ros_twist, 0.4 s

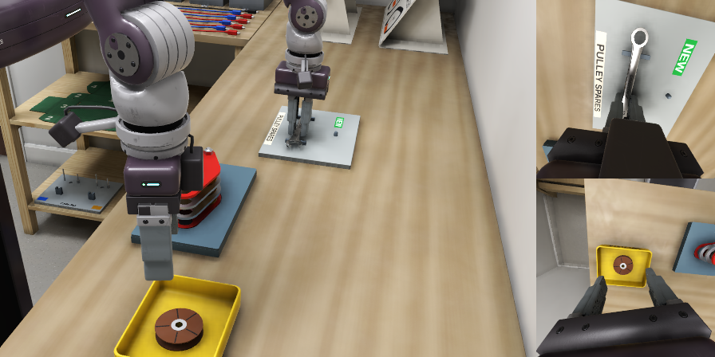R 474 -265 128, 0 0 -100, -38 92 0, 68. L 481 273 27, -1 0 -100, 100 10 -1, 13. Base. Camera 725 -704 517, -25 82 -52, 95 32 4

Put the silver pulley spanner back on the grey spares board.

right_twist: {linear: {x: -0.011, y: 0.002, z: 0.035}, angular: {x: 0.00, y: 0.00, z: 0.00}}
right_gripper: {position: 0.068}
left_twist: {linear: {x: 0.000, y: 0.000, z: 0.000}, angular: {x: 0.00, y: 0.00, z: 0.00}}
left_gripper: {position: 0.000}
cmd_vel: {linear: {x: 0.000, y: 0.000}, angular: {z: 0.000}}
